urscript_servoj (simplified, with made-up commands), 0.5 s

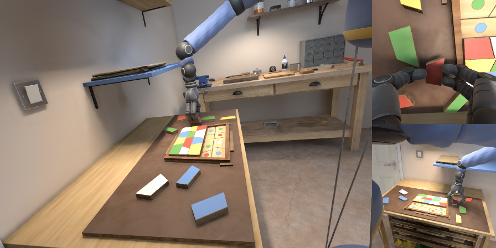R joints 79 74 -109 100 -62 -8 50, 597 -611 55, 0 0 -100, 42 91 0, 32, tips 0 -27 159, 15 27 160, -15 27 160. Torso joints 904. Base. Camera 718 419 388, -6 -94 -32, -98 11 -16
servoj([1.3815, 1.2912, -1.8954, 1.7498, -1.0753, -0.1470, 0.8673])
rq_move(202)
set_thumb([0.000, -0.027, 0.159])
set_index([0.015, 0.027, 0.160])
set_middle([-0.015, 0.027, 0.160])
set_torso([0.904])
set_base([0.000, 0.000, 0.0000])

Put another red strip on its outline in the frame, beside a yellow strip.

servoj([1.4252, 1.1910, -1.9255, 1.8706, -1.1129, -0.2021, 0.5946])
rq_move(227)
set_thumb([0.000, -0.022, 0.156])
set_index([0.015, 0.022, 0.158])
set_middle([-0.015, 0.022, 0.158])
set_torso([0.905])
set_base([0.000, 0.000, -0.0001])
